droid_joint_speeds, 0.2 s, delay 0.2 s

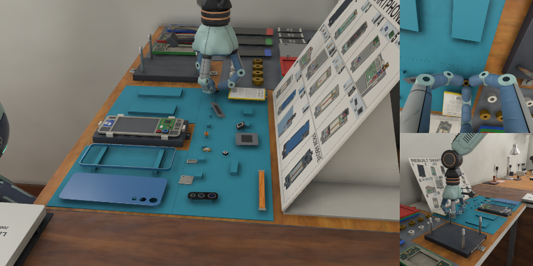R joints -17 31 95 -5 42 -50, 481 153 9, 0 0 -100, 35 94 0, 12, tips 0 -14 132, 12 7 132, -12 7 132. Torso joints 155. Base. Camera 559 -768 399, -11 87 -47, 99 12 0

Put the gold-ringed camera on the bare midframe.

[0.00, -0.05, -0.01, 0.00, 0.06, 0.00, 1.00, 0.000, 0.000, 0.000, 0.000, 0.000, 0.000, 0.000, 0.000, 0.000, 0.000, 0.000, 0.000, 0.00]
